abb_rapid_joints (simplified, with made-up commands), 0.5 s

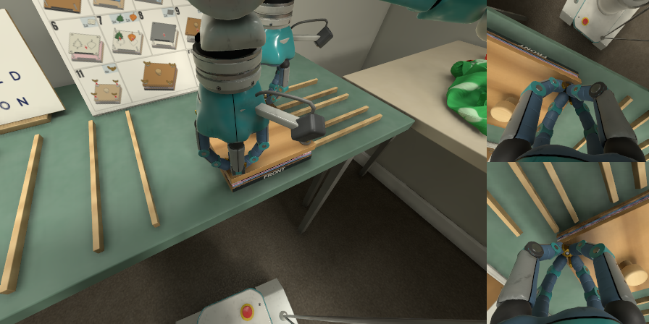R joints 48 34 -47 90 -124 99 117, 471 -192 857, 0 -1 -100, -41 91 -1, 14, tips 0 -14 123, 11 0 122, 0 13 123, -11 0 121. L joints 94 4 -101 87 -89 61 -90, 325 -77 858, 0 -1 -100, -98 19 0, 2, tips 0 7 120, 13 0 123, 0 -8 121, -12 0 123. Torso joints 487. Base. Head -20 50. Camera 149 -26 1076, 60 -22 -77, -34 -94 0
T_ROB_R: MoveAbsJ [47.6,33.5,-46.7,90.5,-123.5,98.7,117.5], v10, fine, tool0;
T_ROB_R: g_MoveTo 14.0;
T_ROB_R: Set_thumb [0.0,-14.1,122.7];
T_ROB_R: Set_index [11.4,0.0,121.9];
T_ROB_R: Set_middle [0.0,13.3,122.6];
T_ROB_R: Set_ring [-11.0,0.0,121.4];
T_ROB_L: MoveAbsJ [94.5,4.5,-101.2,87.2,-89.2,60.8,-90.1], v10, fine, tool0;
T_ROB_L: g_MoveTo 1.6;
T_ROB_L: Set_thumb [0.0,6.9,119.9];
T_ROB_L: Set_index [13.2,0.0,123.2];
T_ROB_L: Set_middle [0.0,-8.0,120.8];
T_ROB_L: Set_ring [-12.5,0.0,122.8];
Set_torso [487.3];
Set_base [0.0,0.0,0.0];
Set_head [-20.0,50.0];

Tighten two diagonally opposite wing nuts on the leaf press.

T_ROB_R: MoveAbsJ [46.1,32.1,-44.0,90.6,-125.8,100.3,133.2], v30, fine, tool0;
T_ROB_R: g_MoveTo 0.0;
T_ROB_R: Set_thumb [0.0,-9.6,120.5];
T_ROB_R: Set_index [5.6,0.0,119.4];
T_ROB_R: Set_middle [0.0,6.0,119.2];
T_ROB_R: Set_ring [-5.6,0.0,118.6];
T_ROB_L: MoveAbsJ [94.4,4.5,-101.2,87.2,-89.2,60.8,-90.6], v10, fine, tool0;
T_ROB_L: g_MoveTo 0.0;
T_ROB_L: Set_thumb [0.0,2.4,117.5];
T_ROB_L: Set_index [-3.6,0.0,113.8];
T_ROB_L: Set_middle [0.0,2.5,114.5];
T_ROB_L: Set_ring [3.5,0.0,113.6];
Set_base [-0.2,0.0,0.0];
